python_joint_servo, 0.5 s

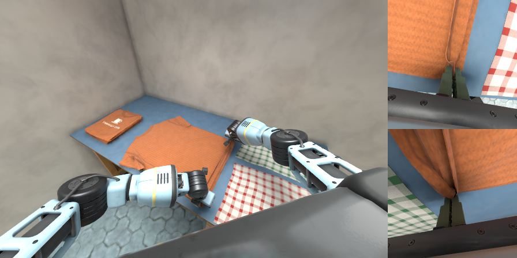R joints 76 28 -101 36 -115 46 -107, 637 -445 820, 37 -33 -87, 72 69 4, 2. L joints 70 -1 -103 87 57 -69 50, 316 -119 821, 8 -16 -98, -72 -69 5, 4. Torso joints 519. Base. Head -14 40. Camera 91 -21 1453, 74 -19 -64, -25 -97 0
right.servo_j([1.318, 0.492, -1.771, 0.621, -2.003, 0.808, -1.859])
right.gripper.move(0.002)
left.servo_j([1.218, -0.024, -1.790, 1.521, 0.992, -1.207, 0.874])
left.gripper.move(0.004)
torso.move(0.519)
base.move(0.000, 0.000, 0.000)
head.move(-0.249, 0.700)

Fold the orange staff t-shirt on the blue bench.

right.servo_j([1.319, 0.554, -1.780, 0.697, -2.021, 0.799, -1.829])
right.gripper.move(0.044)
left.servo_j([1.214, -0.079, -1.819, 1.523, 0.939, -1.261, 0.942])
left.gripper.move(0.044)
